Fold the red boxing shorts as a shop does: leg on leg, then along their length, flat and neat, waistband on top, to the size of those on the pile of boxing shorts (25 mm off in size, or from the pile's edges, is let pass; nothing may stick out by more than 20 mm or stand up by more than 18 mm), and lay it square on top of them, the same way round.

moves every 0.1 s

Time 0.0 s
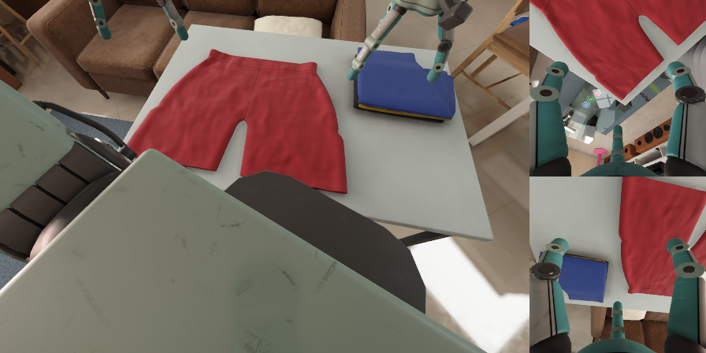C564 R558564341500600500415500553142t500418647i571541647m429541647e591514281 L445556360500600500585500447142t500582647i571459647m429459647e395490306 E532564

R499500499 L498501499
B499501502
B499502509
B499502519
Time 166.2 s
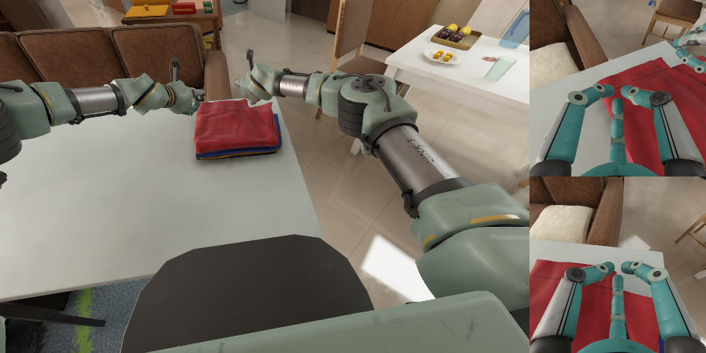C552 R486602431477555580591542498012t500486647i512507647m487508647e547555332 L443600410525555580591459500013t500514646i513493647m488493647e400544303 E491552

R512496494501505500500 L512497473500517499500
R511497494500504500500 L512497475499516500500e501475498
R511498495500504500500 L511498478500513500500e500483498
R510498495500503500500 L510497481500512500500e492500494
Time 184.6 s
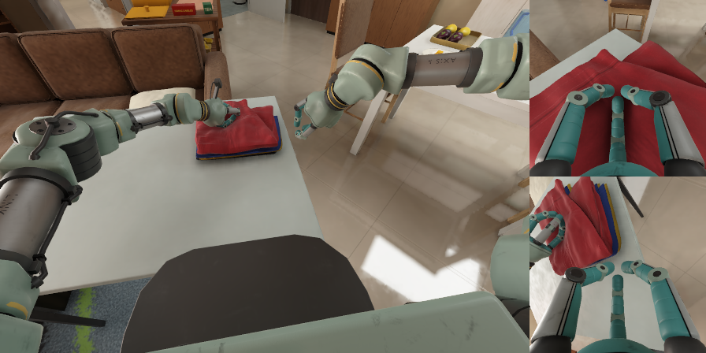C552 R526596370465585540559553439013t500486647i513507647m487507647e607530314 L472615412549555568586459471010t500514646i513493647m491495645e416561310 E491552

R499499499 Lm489494504
Lm489493504
hold
Lm489493504
R498499500
Lm488493503
hold
R499499500 Lm488493503
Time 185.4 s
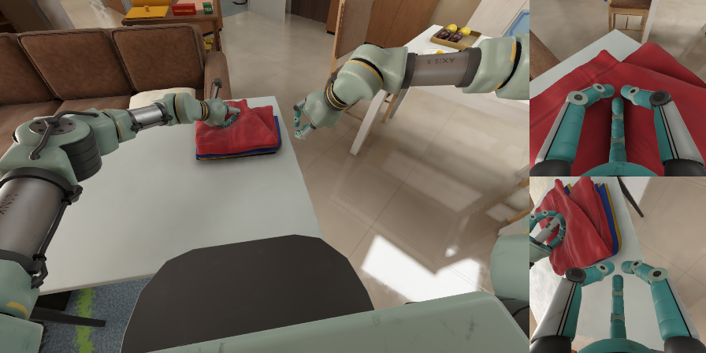C552 R526596370466585540559553439013t500486647i513507647m487507647e607530314 L472615412549555568586459471012t500514646i513493647m488493646e416561310 E491552

hold
L500504497
Lm489493504
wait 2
L500495497m489493503
L500484497
L497476493
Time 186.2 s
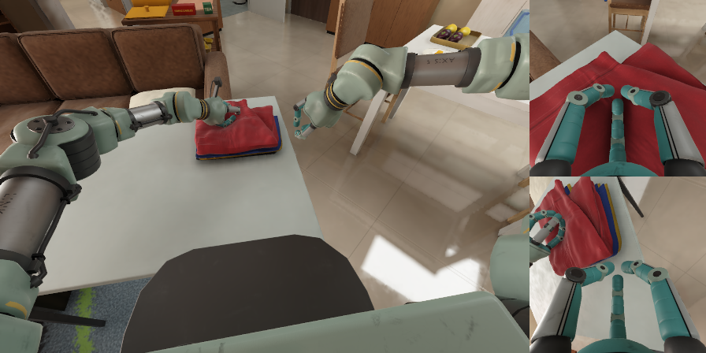C552 R526597370466585540559553439013t500486647i513507647m487507647e607531314 L472614412549555568586459471015t500514646i513493647m485491647e416560310 E491552

L494474489501500499500e486475497
L490473484502501499500m496498501e480472493
L488473480m503502500e478474492
L485476477502501498500m508505498e475474488
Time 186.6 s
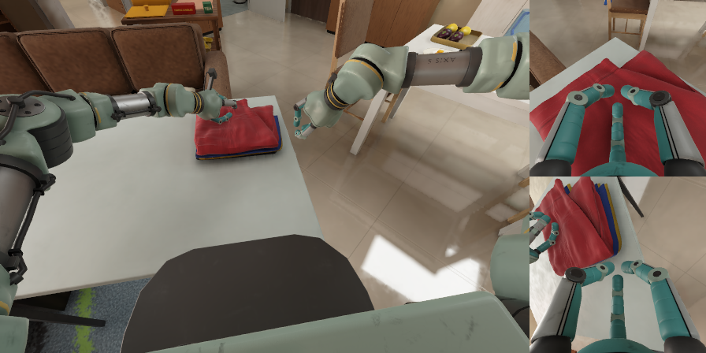C552 R526596369466585540559553439013t500486647i513507647m487507647e607530313 L469606408550554568586458470020t500514646i513493647m478487649e410550308 E491552

L484482473502501498500m509505497e474477487
L481487469502501498500m507504498e472477484
L479491466502502498500e473479483
L476492462502502498500e473477481
